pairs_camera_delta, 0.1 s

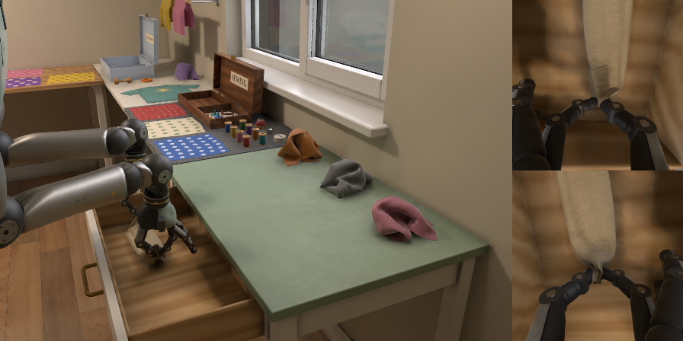R -249 203 1169, -9 87 48, 91 -12 39, 1, tips 0 -10 144, 23 88 140, 0 9 145, -23 88 140. L -331 121 1335, 2 97 25, -91 12 -39, 0, tips 0 11 144, 23 -88 140, 0 -7 145, -23 -88 140. Base. Camera 1327, -1 -92 -39

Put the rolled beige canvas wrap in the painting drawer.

R: position x=+1 y=+6 z=+3 rotation rx=+0.1 ry=+0.0 rz=+0.0 grip=-1 thumb thumb_x=+0 thumb_y=+2 thumb_z=-1 index index_x=+0 index_y=+0 index_z=+0 middle middle_x=+0 middle_y=-2 middle_z=-1 ring ring_x=+0 ring_y=+0 ring_z=+0 | L: position x=+1 y=+7 z=+3 grip=-1 thumb thumb_x=+0 thumb_y=-2 thumb_z=-1 index index_x=+0 index_y=+0 index_z=+0 middle middle_x=+0 middle_y=+2 middle_z=-1 ring ring_x=+0 ring_y=+0 ring_z=+0
